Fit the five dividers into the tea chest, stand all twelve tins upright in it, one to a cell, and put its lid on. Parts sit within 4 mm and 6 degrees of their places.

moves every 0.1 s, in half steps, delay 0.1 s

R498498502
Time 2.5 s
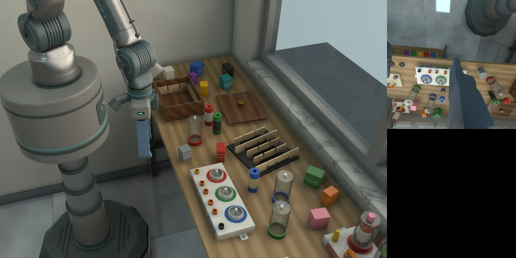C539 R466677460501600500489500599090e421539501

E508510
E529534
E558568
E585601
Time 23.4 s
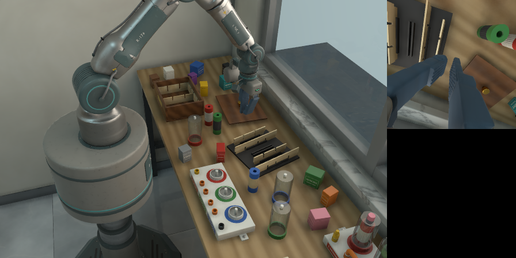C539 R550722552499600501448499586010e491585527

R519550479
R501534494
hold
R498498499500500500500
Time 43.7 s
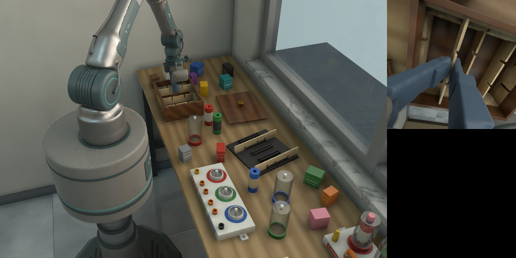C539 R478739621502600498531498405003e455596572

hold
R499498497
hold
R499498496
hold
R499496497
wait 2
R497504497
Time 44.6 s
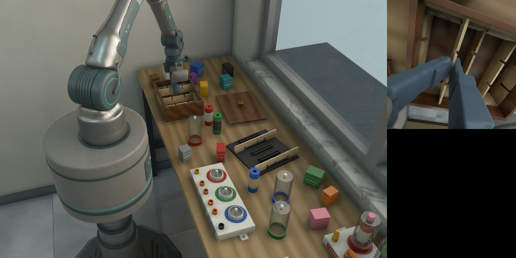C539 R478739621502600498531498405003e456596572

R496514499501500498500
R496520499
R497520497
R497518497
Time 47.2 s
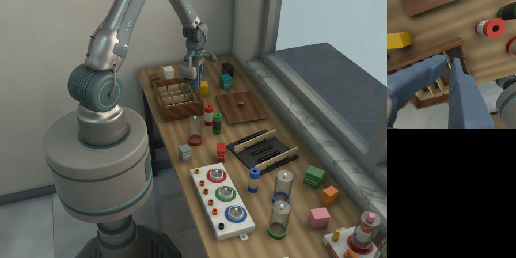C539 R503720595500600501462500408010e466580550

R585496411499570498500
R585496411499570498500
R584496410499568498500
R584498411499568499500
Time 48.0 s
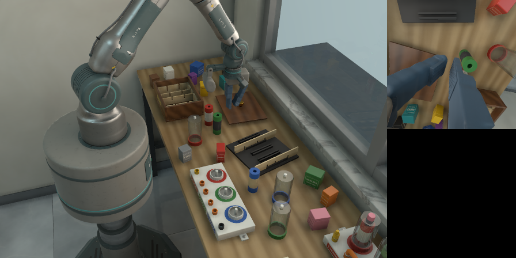C539 R540719557499600501401499487010e486581528

R584496410498568498500
R585498411498570498500
R584498410498570498500
R586498411498570499500
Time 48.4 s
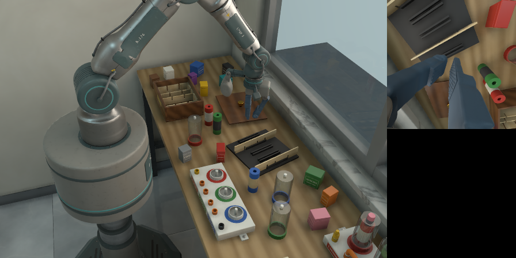C539 R555719541500600500404500529010e493584521

R586498410499568498500
R585500412499568498500
R580512415499566498500
R571530424499560499500
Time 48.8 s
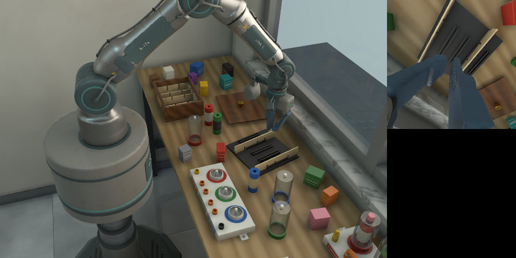C539 R574720521499600500433499574010e504593509

R545548449499540499500
R519554477
R501538498499502497500
R499514502499500497500
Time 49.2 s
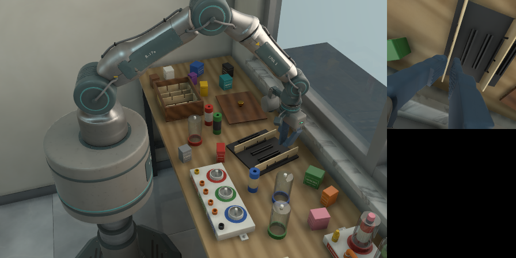C539 R581729514499600500447499585010e510601506

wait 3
R497498501
hold
R496498502
hold
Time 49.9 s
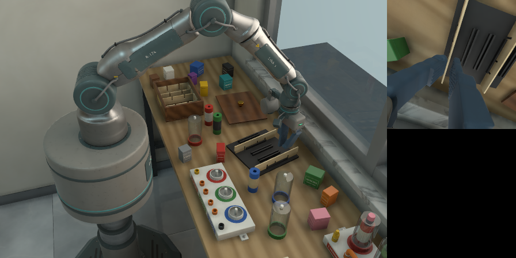C539 R581730514500600500448500585010e510602506

hold
hold
R497522501
R496548502
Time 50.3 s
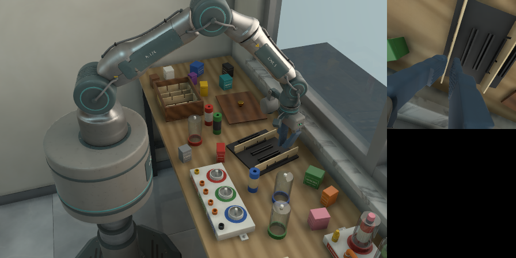C539 R581731515500600500448500585010e511602506

R496562500
R498552499
R499542497
R499532497
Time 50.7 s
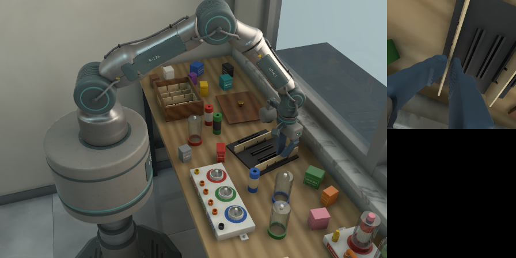C539 R580742515500600500448500585010e514608507

R499518497
hold
hold
R497496501500498500490
hold
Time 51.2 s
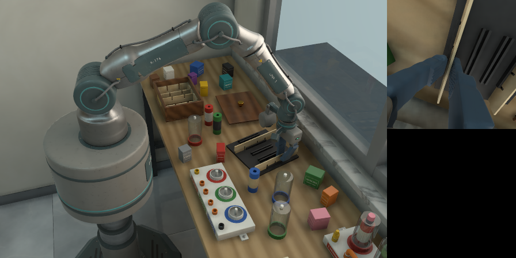C539 R581745514500600500448500585010e516611507

R498498499500500500500
R498498499
hold
hold
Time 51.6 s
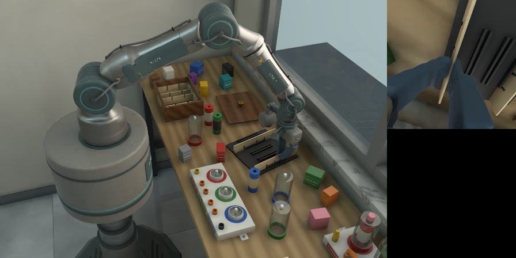C539 R581745514500600500447500585003e516611507

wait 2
R498472499
R498442499
R500404500
R496382502
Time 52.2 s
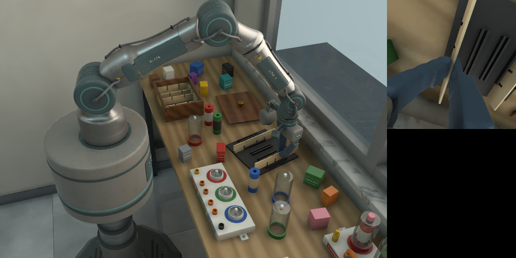C539 R581741514500600500447500585003e514608507

R484370514500508500500
R464380527500516500500
R436416553499530502500
R413452571499542502500
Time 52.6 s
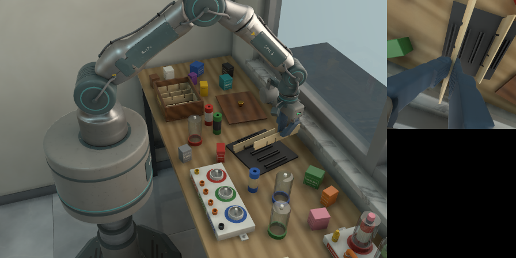C539 R576715518501600500454500589003e501589508

R398482585499550502500
R395494587500552500500
R394498585502552501500
R394498585502550500500
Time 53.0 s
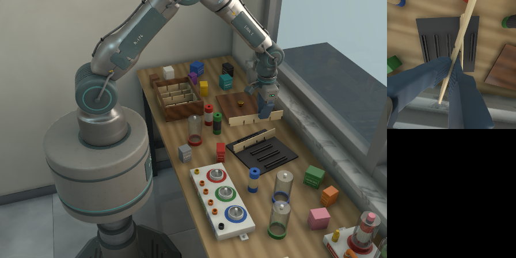C539 R556711535500600499487501599003e489580517

R395498586502550502500
R394498586502552502500
R397498586502552500500
R396498586502552500500
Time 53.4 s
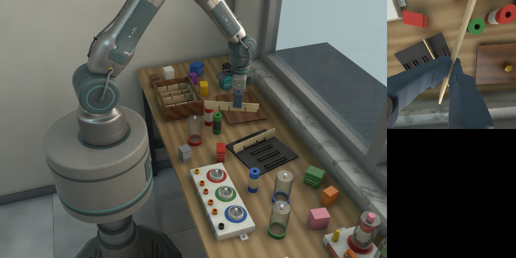C539 R538711550500600500518500598003e481576523

R395498586502550499500
R395498585501552502500
R395498587501552502500
R396498586503552501500
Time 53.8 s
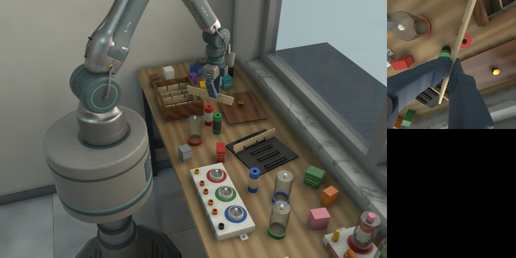C539 R517711568501600500551500586003e471572532

R396498585503550500500
R396498585503550500500
R398500588501552501500
R399506586502552501500
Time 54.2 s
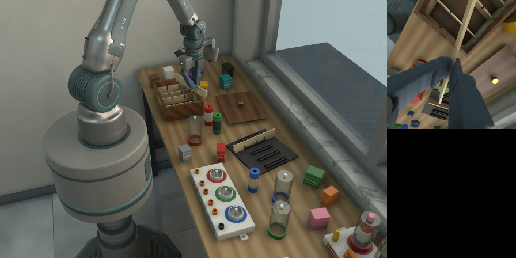C539 R494711587501600500581499559003e458572543

R410534575502544501500
R425564560502536501500
R455576537502522501500
R481566516
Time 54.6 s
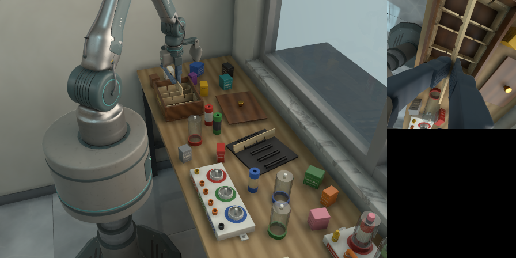C539 R477720602500600500594500533003e453578555

R497538501
hold
hold
hold
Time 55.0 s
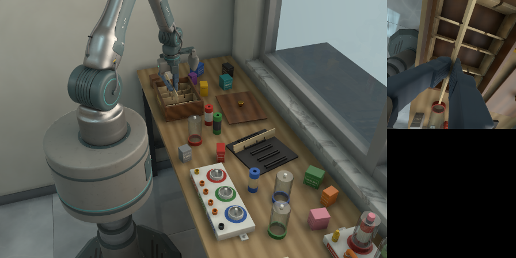C539 R477727603500600500595500531003e455581558

R498498499
hold
hold
R499498496
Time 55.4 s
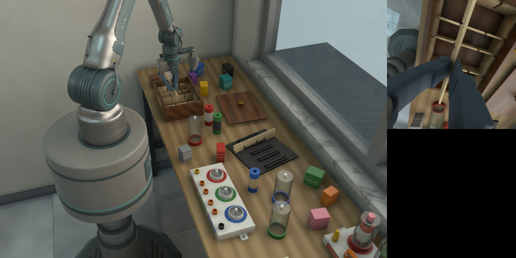C539 R476727603500600500595500532003e455581558

hold
hold
hold
R499502497497502497500
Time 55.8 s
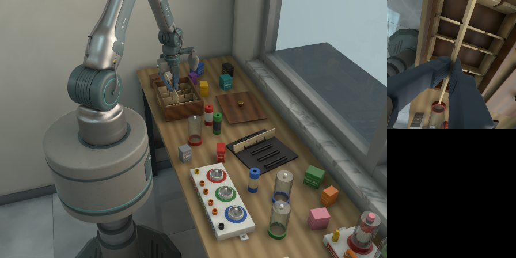C539 R477727603500600500595500532003e455581558

R499508497492502491500
R499512497
R498514499
R498510499
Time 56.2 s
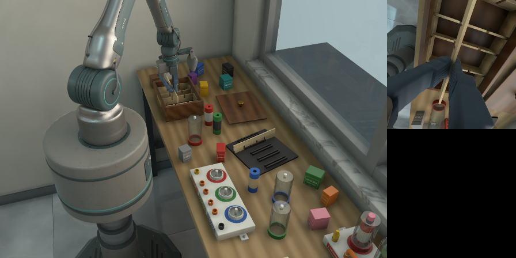C539 R477730603504600497595497531003e454583561

R497504501
R496506501506500502500
R498510499511500504500
R501512498
